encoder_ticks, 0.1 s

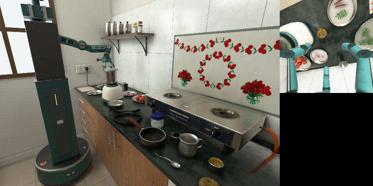R joints 100 65 26 -37 -113 -59, -80 -529 266, -7 -1 -100, 67 -74 -4, 96, tips 0 -57 153, 49 28 153, -48 28 152. Torso joints 803. Base. Camera -1528 108 503, 77 -56 -30, -59 -81 0
3180,2788,2343,1627,762,1378,96,0,-57,153,49,28,153,-48,28,152,803,0,0,2048

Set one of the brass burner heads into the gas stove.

3208,2810,2299,1624,769,1290,96,0,-56,153,49,28,153,-49,28,153,803,0,0,2048
